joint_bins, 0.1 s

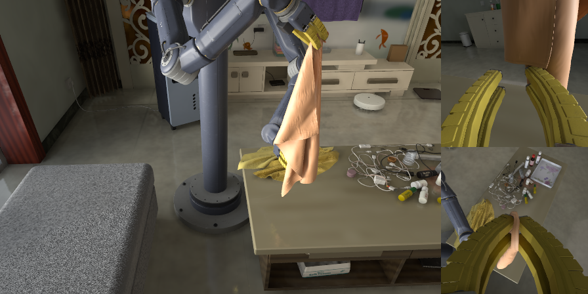R joints 65 24 -28 88 124 -115 -172, 681 -94 1198, 13 75 -64, 98 -18 0, 0. L joints 42 8 -100 62 -36 -71 -36, 672 -49 716, 97 -24 -9, -24 -97 0, 33. Camera 1270 -849 1455, -68 48 -56, 58 82 -1

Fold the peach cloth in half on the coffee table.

128 128 128 128 128 128 128 0 128 128 128 128 128 128 128 74
